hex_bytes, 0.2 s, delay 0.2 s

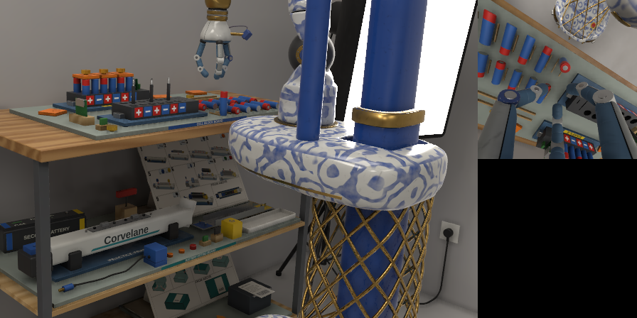R -60 195 1777, 0 100 0, -69 0 -73, 35, tips 0 -25 147, 22 13 147, -22 13 147. Base. Camera 1186, 1 24 97, 100 -5 0

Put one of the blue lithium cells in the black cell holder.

7FF7F1800800800800C1F800800800800800800800800800800800800
